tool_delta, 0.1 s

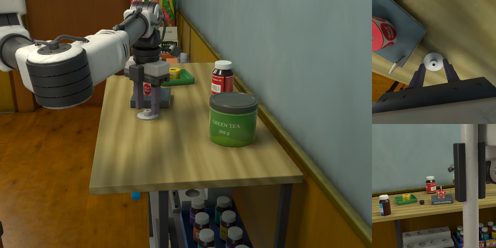R -93 367 982, 0 100 0, 77 1 -63, 44. Base. Camera 394, 0 39 92, 100 -1 0

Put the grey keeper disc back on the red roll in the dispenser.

R499499508500500500492 B500500500
